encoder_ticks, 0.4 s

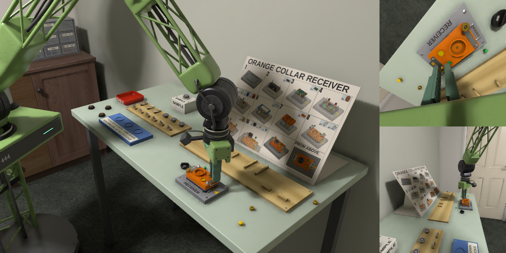R joints 0 43 100 0 37 -31, 881 -3 859, 0 0 -100, -51 86 0, 11. Torso joints 589. Camera 1069 -729 1410, -30 84 -46, 94 33 -1
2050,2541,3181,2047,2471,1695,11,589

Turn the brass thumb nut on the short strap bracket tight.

2050,2541,3182,2046,2468,2114,0,589
